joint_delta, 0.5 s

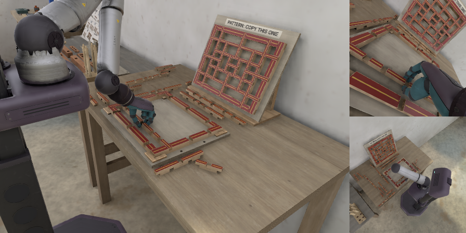R joints -31 70 -28 143 -7 -69 36, 347 -4 846, 6 0 -100, 100 -2 6, 14, tips 16 33 123, 24 62 126, 7 63 126, -10 43 56, -22 42 51. Torso joints 783. Base. Camera -53 -769 1377, 50 70 -50, 82 -57 3

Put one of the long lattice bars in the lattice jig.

R486438465519461540509514t499488502i500501500m500502500r500500500l500500500
